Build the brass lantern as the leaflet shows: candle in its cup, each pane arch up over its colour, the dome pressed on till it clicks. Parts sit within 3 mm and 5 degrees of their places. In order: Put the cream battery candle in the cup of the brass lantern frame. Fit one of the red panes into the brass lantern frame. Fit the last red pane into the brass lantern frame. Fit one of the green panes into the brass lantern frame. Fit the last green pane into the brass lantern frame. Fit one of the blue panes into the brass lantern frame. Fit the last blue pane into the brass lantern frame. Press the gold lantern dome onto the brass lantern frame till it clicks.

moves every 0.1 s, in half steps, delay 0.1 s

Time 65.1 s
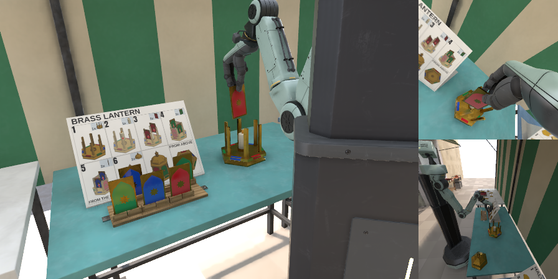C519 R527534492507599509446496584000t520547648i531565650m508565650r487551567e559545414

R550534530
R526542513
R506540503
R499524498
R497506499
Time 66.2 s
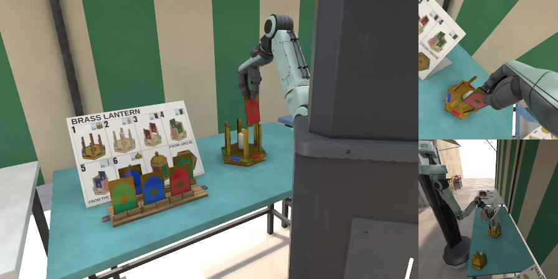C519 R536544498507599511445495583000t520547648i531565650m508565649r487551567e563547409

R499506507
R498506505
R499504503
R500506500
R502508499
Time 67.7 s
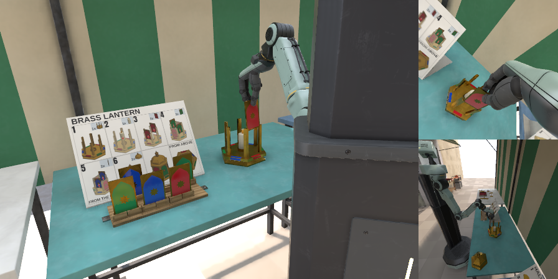C519 R536549500505599509446495584000t520547648i531565650m508565649r487551567e565548406

hold
hold
R506514503497500506500
R513530507492500511500
R513548507492500511500
R507560505495500507500
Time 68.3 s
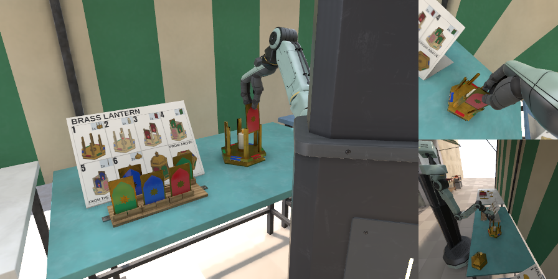C519 R538556501499600505446495584000t520547648i531565650m508565649r487551567e567549405

R503570501
R500574500
R499564498
R500550500
R500536500
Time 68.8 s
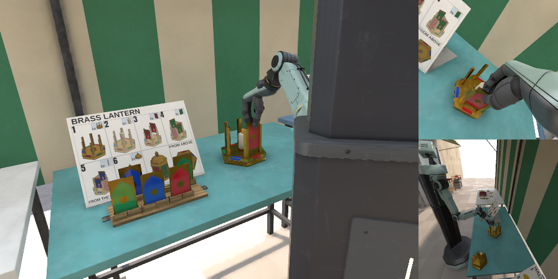C519 R538573501497600504446495584000t520547648i531565650m508565649r487551567e568551397

R500526500t501507498i499497499m499496498r500501500
Rt500503499i500499499m500499499
R500504500t500499500i500501500m500501500r500499500
Rr500499500
Rt500499500i500501500m500501500
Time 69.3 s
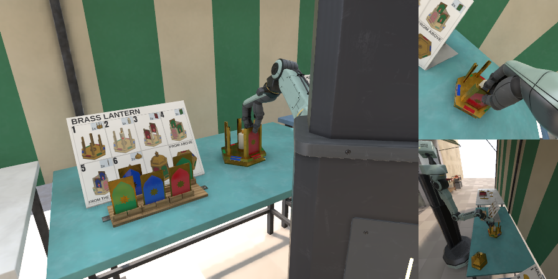C519 R538577501497600504446495584002t519545648i531566649m508566649r487550567e568552396

Rt500499500i500501500m500501500
Rt500497500i500503500m500503500
Rt500494500i500506500m500506500r500499504
Rt500495500r500499506
Rt500497500r500498509
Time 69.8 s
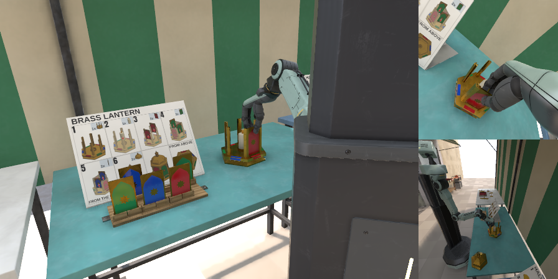C519 R538577501498600504446495584013t519540648i531571649m508572649r487549571e568552396

Rr500499507
Rr500499506
Rr500500503
Rr500500502
hold
R502496499
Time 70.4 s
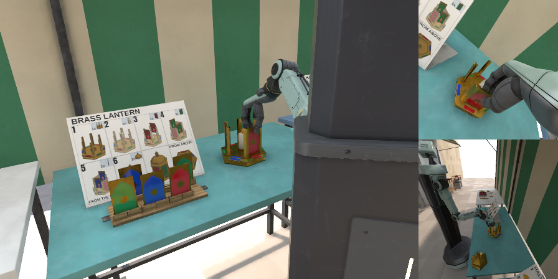C519 R538577501498600504446495584015t519539648i531573649m508573649r487548579e568552396

R500474500
R496450497i500501500m500501500
R485434485500502500500
R470432471497502499500t500499500
R450452450497502499500
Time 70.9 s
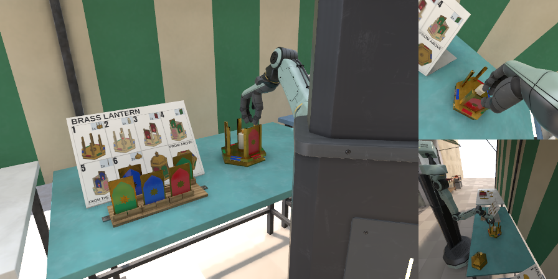C519 R535564498498600504447495585016t519539648i531573649m508574649r487548579e566551398

R435480435497502499500
R429496427497502499500
R429502427i500501500
R429506429498502501500
R429506429498502501500
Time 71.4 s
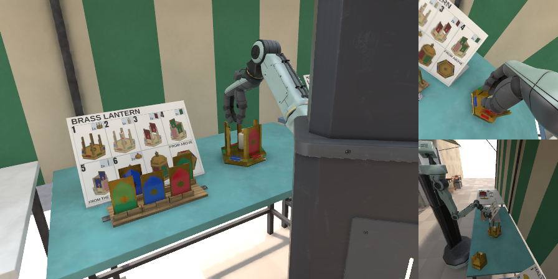C519 R516562478498600503449496586017t519538648i531574649m508574649r487548579e564553387

R429508429497502499500
R429508427497502499500t500499500m500501500
R429506427498502501500
R429508429498502501500
R429506429
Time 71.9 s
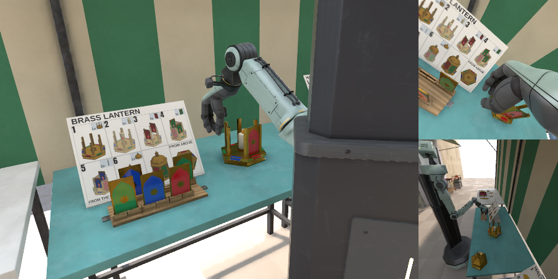C519 R496564458499600502451498587018t519537648i531574649m508575649r487548579e563554379

R429506429497502499500i500501500m500501500
R429508429
R429510429
R431516433496502502500
R439522438t500499500
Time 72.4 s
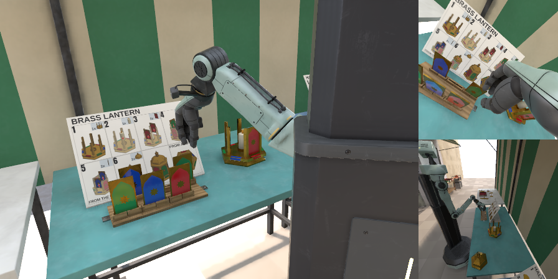C519 R476566439500600501453499588019t519537648i531575649m508576650r487548579e559554377

R459528458
R480530479
R493520492498500501500
hold
hold
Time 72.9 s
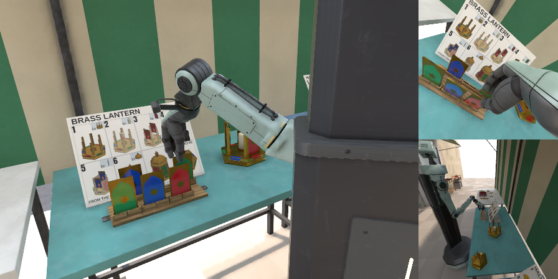C519 R470572432500600500454500589020t519536648i531575649m508576650r487548579e559554376

hold
hold
R501524502t500502500i500498500m500498500
R502546504t501503500i499500500m500499500
R502548504t500501500
R501538502t500502500i500498500m500498500
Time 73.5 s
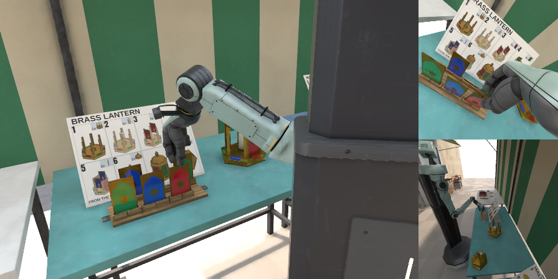C519 R471578433500600500454500589017t520538648i531575649m508574650r487548579e561554375

R502522499t500503500i500499500
R500508500t500500501i500501500m500499500
R500500500t500501500i500499500m500499500
Rt500503499m500498500
Rt500502499i500500501m500499500
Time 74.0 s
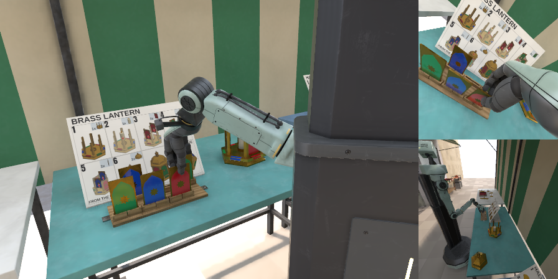C519 R471583433500600500454500589015t519540649i531574650m508573650r487548579e563554374

Rt500504500i500498500m500496500
Ri500496500m500496500
Ri500494500m500495501
Rt500504500m500495500
Rt500504500i500495500m500495500
